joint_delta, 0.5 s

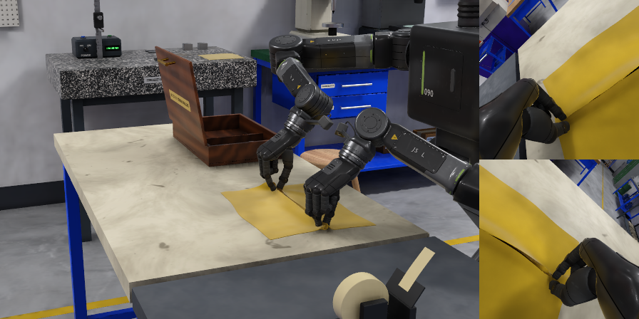R joints 89 33 -104 114 42 -75 93, 472 -83 14, 0 0 -100, 100 -1 0, 0, tips 16 35 123, 17 52 124, 6 45 63, -10 43 56, -22 42 51. L joints 42 37 -46 117 27 -90 52, 475 161 16, 0 0 -100, -100 1 0, 0, tips 15 -35 125, 17 -51 125, 6 -44 73, -10 -40 65, -21 -39 59. Torso joints 287. Base. Camera 1103 1321 535, -34 -90 -28, -93 36 0

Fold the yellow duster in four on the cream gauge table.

R545508528509561481470500t500508498i501492497m500500500r500500500l501500500 L547490522507541445489500t501485495i502513495m500500494r500500494l500500495 B500500500
